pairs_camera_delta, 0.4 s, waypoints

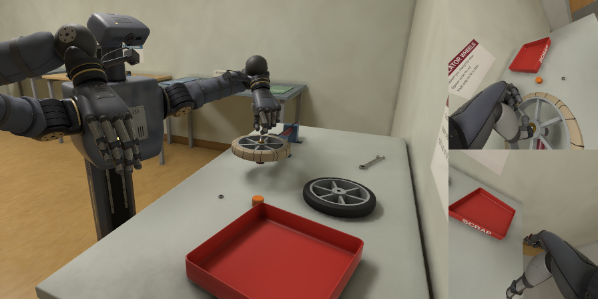R -196 10 587, 0 94 35, 67 26 -70, 96, tips 15 -12 123, 21 106 124, 4 106 125, -13 107 122, -28 104 102. L 111 -48 960, 0 96 29, -21 -28 94, 17, tips 17 -24 106, 17 -70 108, 7 -43 74, -10 -40 66, -21 -39 60. Base. Camera 434, 0 -94 -35

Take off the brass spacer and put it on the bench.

R: position x=+0 y=+0 z=+0 rotation rx=+0.0 ry=+0.0 rz=+0.0 thumb thumb_x=+0 thumb_y=+0 thumb_z=+0 index index_x=+0 index_y=+0 index_z=+0 ring ring_x=+0 ring_y=+0 ring_z=+0 little little_x=+0 little_y=+0 little_z=+0 | L: position x=+27 y=+3 z=+34 rotation rx=+0.4 ry=+0.1 rz=-0.2 grip=-1 thumb thumb_x=+0 thumb_y=+0 thumb_z=+0 index index_x=+0 index_y=+0 index_z=+0 middle middle_x=+0 middle_y=+0 middle_z=+0 little little_x=+0 little_y=+0 little_z=+0 | base forward=+0 left=+0 turn_left=+0.0
